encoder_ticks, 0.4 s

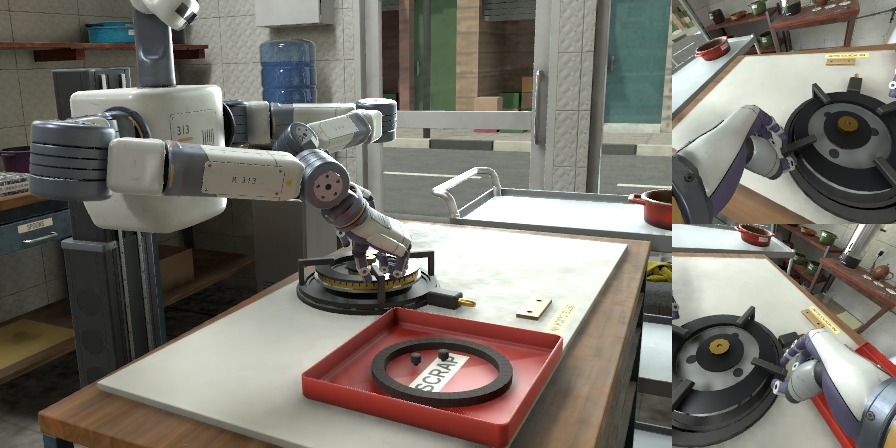R joints 97 54 -104 102 103 -40 18, 559 -145 74, -19 32 -93, 86 51 0, 15, tips 15 26 124, 15 68 125, 7 44 72, -10 40 64, -21 39 58. L joints 89 31 -96 135 45 -99 141, 446 48 75, 19 -33 -93, -86 -51 0, 14, tips 15 -26 124, 15 -68 125, 7 -43 72, -10 -41 63, -22 -39 56. Torso joints 639. Base. Camera 895 -1125 406, -38 90 -23, 92 38 -3
3150,2666,863,3208,3215,1597,2256,15,15,26,124,15,68,125,7,44,72,-10,40,64,-21,39,58,3063,2403,959,3587,2559,919,3648,14,15,-26,124,15,-68,125,7,-43,72,-10,-41,63,-22,-39,56,639,0,0,2048

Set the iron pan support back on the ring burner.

3186,2676,888,3222,3232,1550,2272,37,15,9,124,15,84,125,6,44,74,-10,40,66,-21,40,59,3099,2404,1015,3601,2632,889,3635,37,15,-9,124,15,-84,125,7,-43,73,-10,-40,65,-21,-40,58,639,0,0,2048
